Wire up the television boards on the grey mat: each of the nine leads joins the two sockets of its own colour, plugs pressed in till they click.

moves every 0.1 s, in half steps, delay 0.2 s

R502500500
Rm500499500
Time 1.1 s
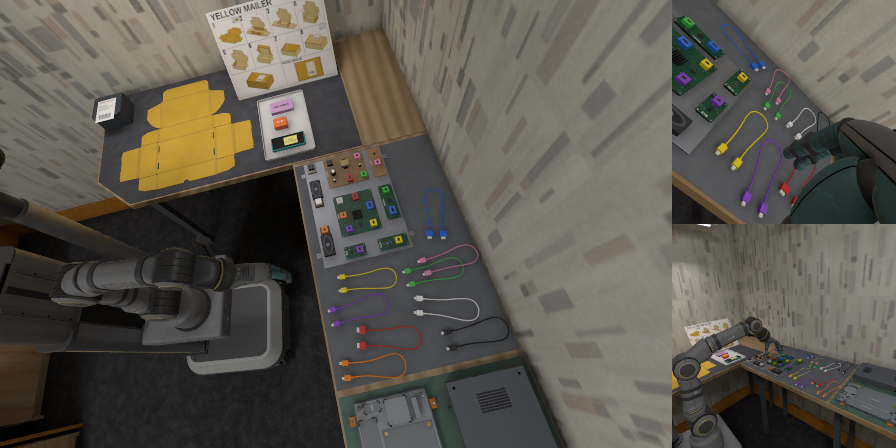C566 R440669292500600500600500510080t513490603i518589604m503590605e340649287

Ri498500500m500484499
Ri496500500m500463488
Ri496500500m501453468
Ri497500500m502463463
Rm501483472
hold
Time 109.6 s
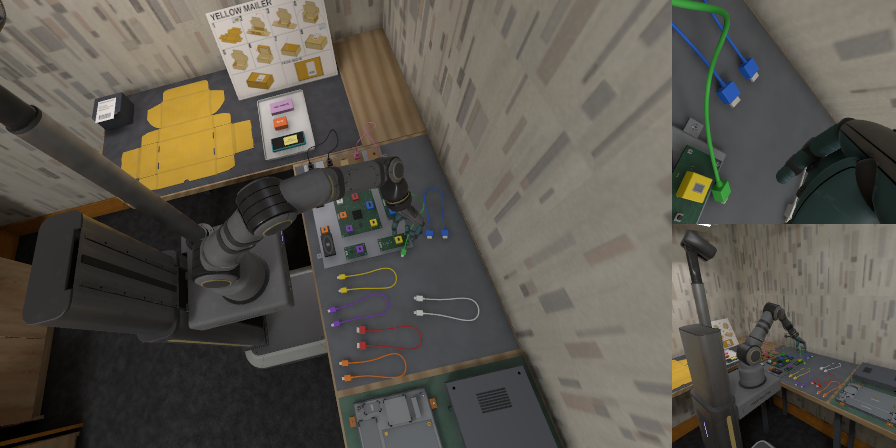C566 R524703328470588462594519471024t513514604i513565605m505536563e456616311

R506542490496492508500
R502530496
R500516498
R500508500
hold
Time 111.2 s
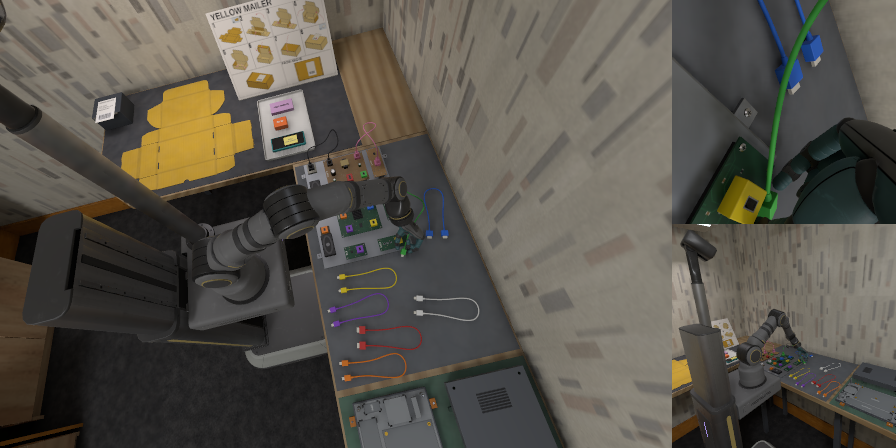C566 R525720324468583455594524476014t513520604i513557605m505536563e464626313

Rt500503500i500495500
Rt500503500i500495500
Rt500503500i500495500
Rt500503500i501495500
Rt500504500i501495500
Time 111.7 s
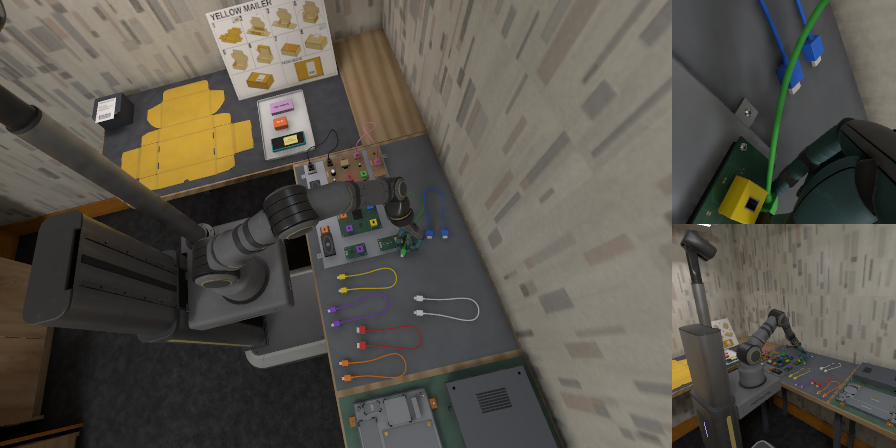C566 R525720324468583455594524476008t513523604i513551605m505536563e464626313

Rt500499500i500499500
Rt500504499i500495498m500500499
Rt501509497i502490496m500500497
R500496500t501512496i502488495
R500490500i502490496m500500497
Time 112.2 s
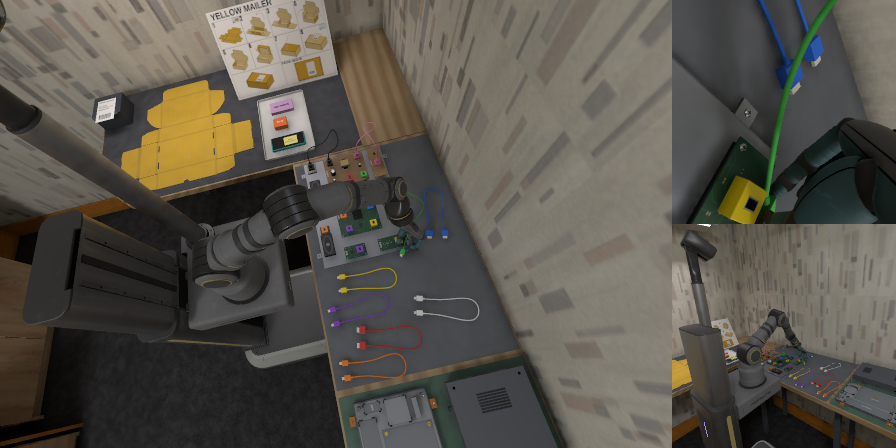C566 R525720324468583455594524476005t513524604i513548605m505536562e464626313

R500478502500502498500t501512497i502489496m500500497
R498462504502504496500
R494444510506510490500m500500497
R490430518510516484500
R485422526515522478500
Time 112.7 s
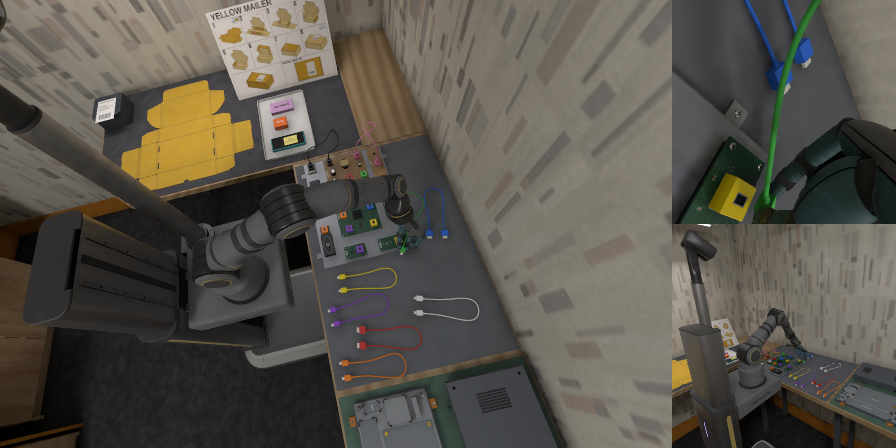C566 R525717325468584455594523475003t513526604i515547605m505536558e463625313

R481418534517528472500m500500498
R479416537519530470500
R477416541521532469500
R475424543521532469500t502511497m500501498
R473436549521532469500
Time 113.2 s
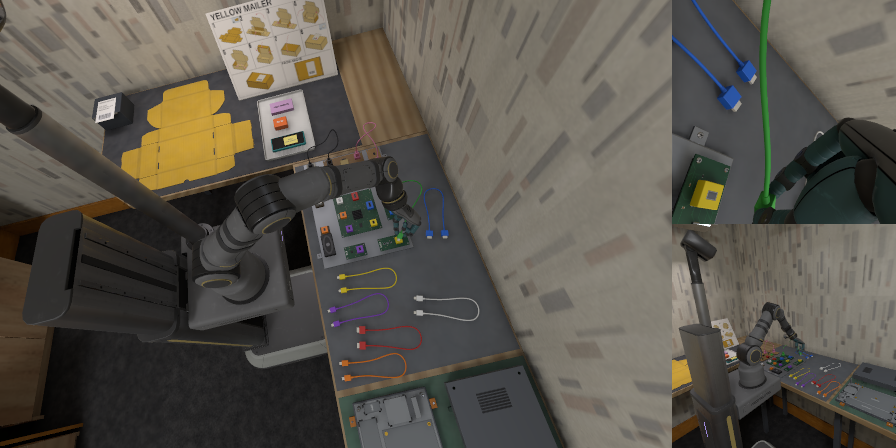C566 R522702331477592469592510462003t513526604i515547605m506537555e455615312

R471452557521532469500
R466468565521532469500
R462482573521532469500
R460490579521534469500
R458496581523534469500
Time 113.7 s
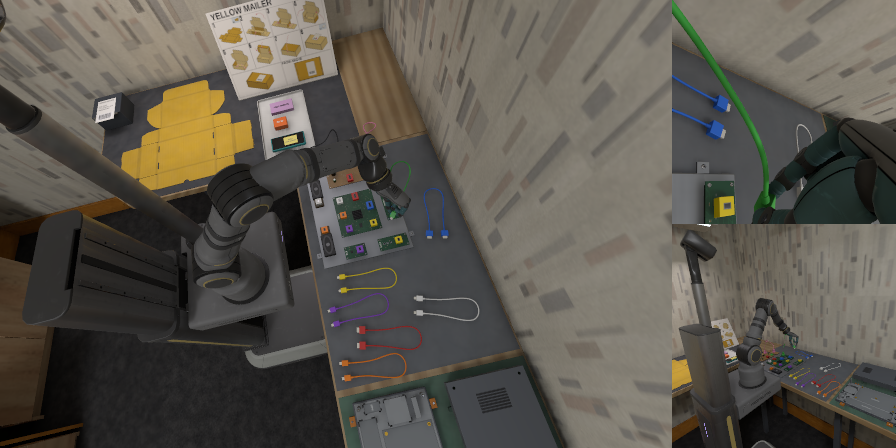C566 R517691343493599486582498443004t513526604i515547605m506538553e447609314

R458500583523532469500
R458500583521532469500
R458500583521532469500
R458500583521532469500
R458502583523532467500
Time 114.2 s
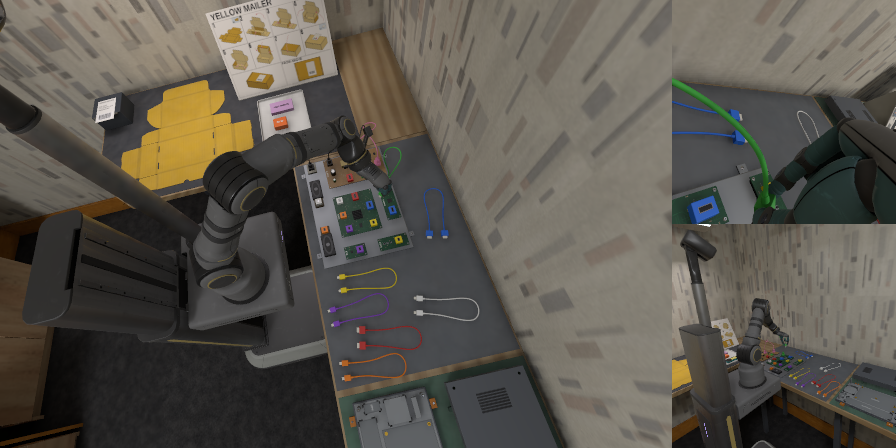C566 R510690359513599500566491425004t513526604i515547605m506538553e444609320

R458502581521532467500e491524558
R458504581521534467500t503511497
R460512577521534469500
R464526571523532469500
R468542563523532469500
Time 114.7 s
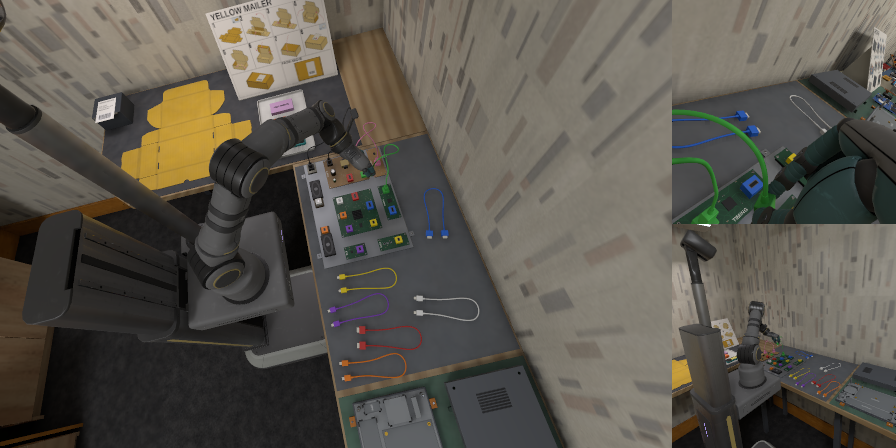C566 R502691376536593508545490411004t514526604i515547605m506538553e442613330

R473556553521530469500
R477566541519526472500
R483568530515522478500
R489564520510516484500
R494556510
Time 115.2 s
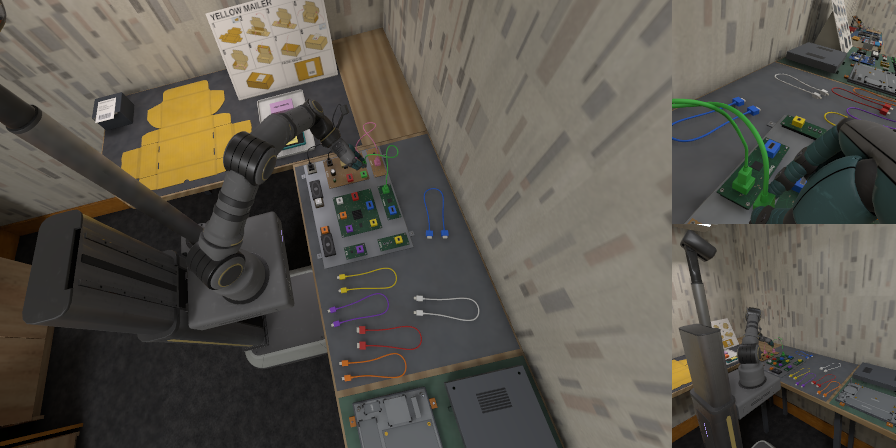C566 R497700388556582511524496403004t515526604i515547605m506538553e442622343

R498544504
R500530500
R500520498
hold
hold
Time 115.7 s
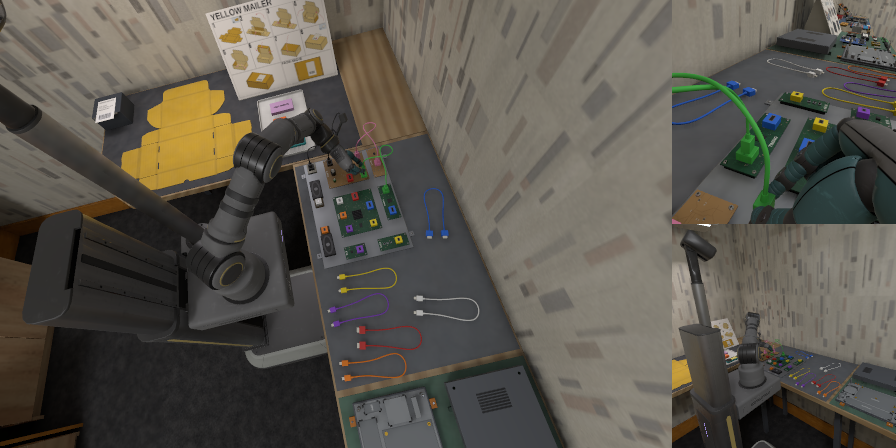C566 R496709390561578510519498402004t515526604i515547605m506538553e443630349

hold
hold
R500504498498498498500
R500508498494496494500
R500510498
R500510498496496496500
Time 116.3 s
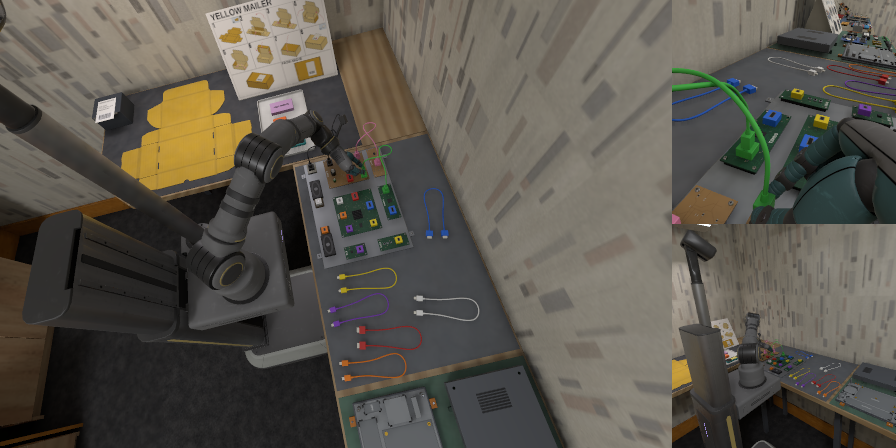C566 R496711390562578510519497402004t515526604i515547605m506538553e443631349

R500508498
R500508498
hold
hold
hold
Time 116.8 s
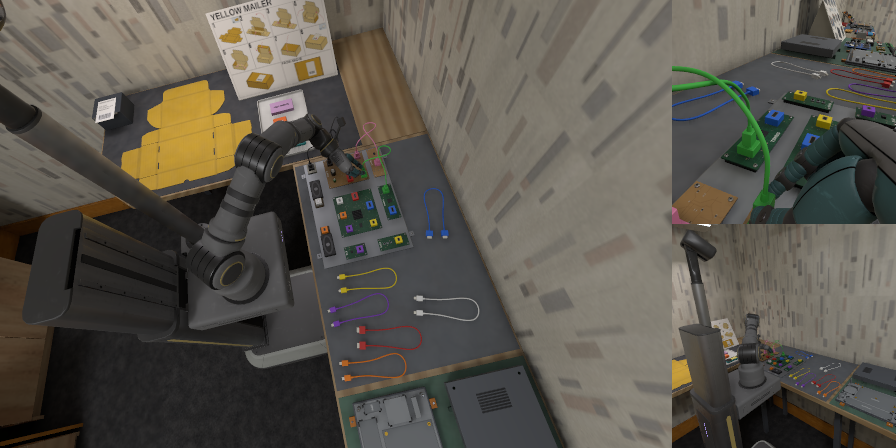C566 R496712390563577509521494402004t515526604i515547605m506538553e442632350

R502504500496498504500t500514495i501486494
R502506500492494508500t501522492i503479490
R506508502488492512500t502524490i504477488
R508510502488492512500i505476488
R508510502492494510500t501523490
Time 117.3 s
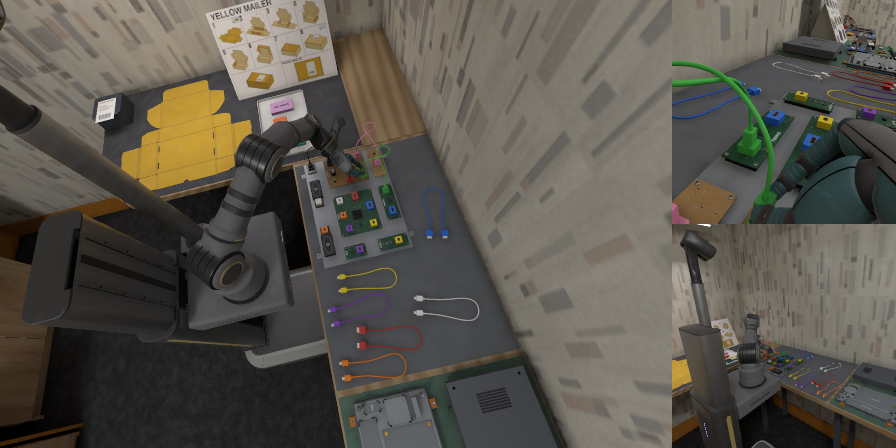C566 R496713390562578509523493403003t515527604i513547605m506538553e443633350

hold
R498510500498498504500
R492512498
R490512498t498521491
R492512498
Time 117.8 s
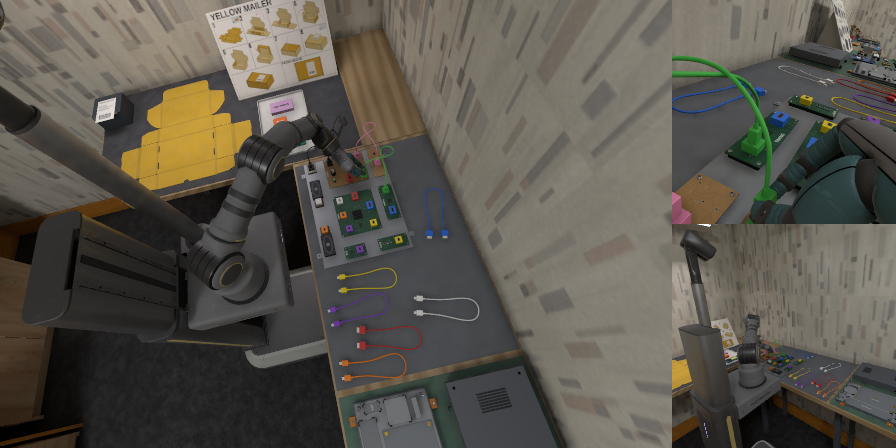C566 R496713390558581507526489404002t517528603i513548605m506538553e443634350

R500512500
R506512502
R510512502
Rt496520492i505474487
hold
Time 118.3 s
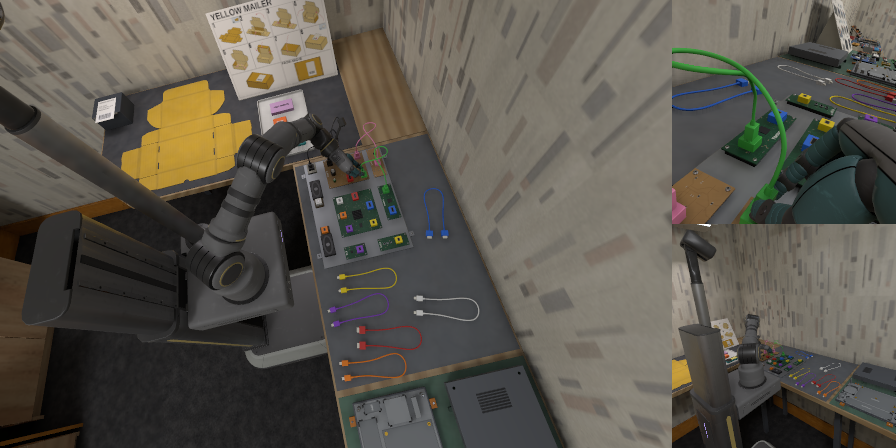C566 R495714390558581507527489404001t517529603i513548606m506538553e443634351

hold
hold
R504512500498498502500t497524489i506470482
R506512500496496500500t497527487i507467479
R504514500492496500500i507466479
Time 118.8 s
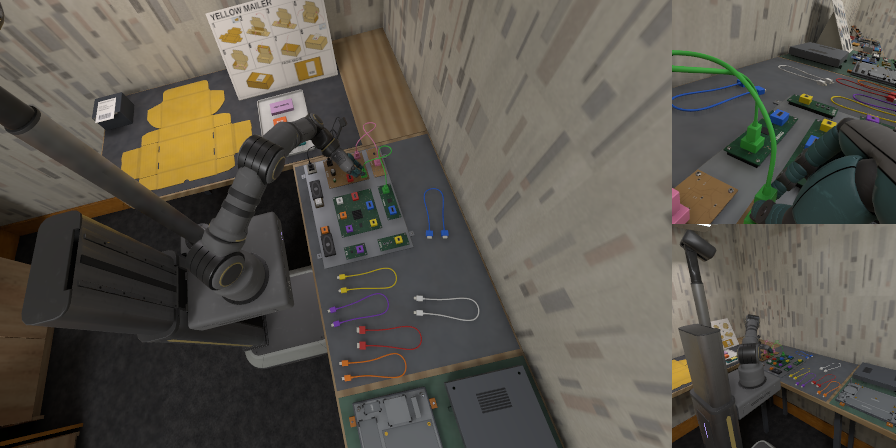C566 R496714390558581507526489404001t517529603i514548606m506538553e443634351

R498514500492496500500t497528486i507467479
R496516500
R496518500
R502518500
R506518502
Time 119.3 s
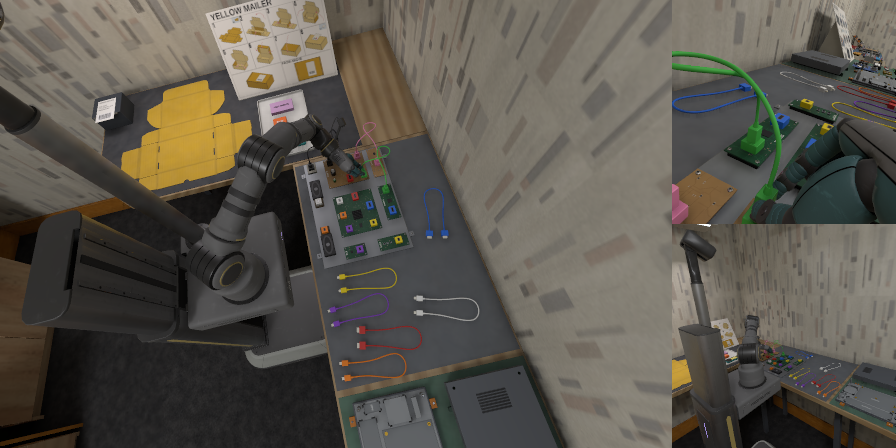C566 R495714390559581505528485405001t517529603i513548605m506538553e443635351

R508518502
Rt500529485i507468480
hold
hold
R506514500
